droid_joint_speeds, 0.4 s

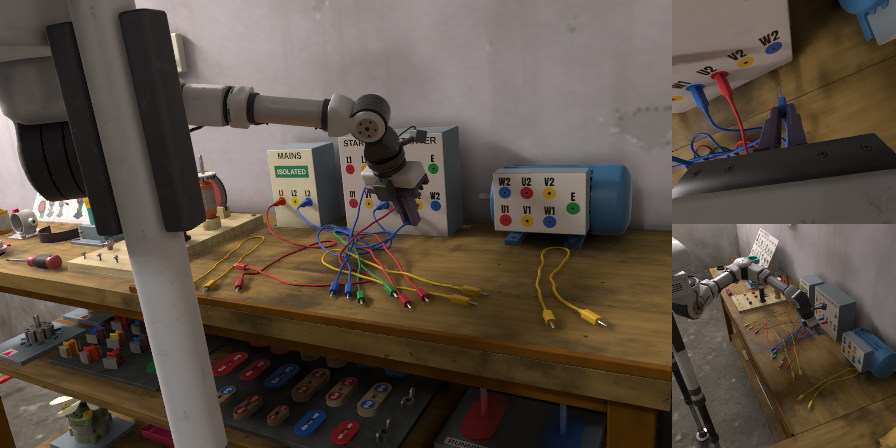R joints -22 96 99 108 111 67 116, 736 -291 62, 39 -20 -90, -47 -88 -1, 10. Torso joints 573. Base. Camera -287 -426 343, 93 26 -26, 24 -97 -11

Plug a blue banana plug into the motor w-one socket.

[0.36, 0.09, -0.08, 0.12, 0.04, 0.27, -0.58, 1.00, 0.000, 0.000, 0.000, 0.000]
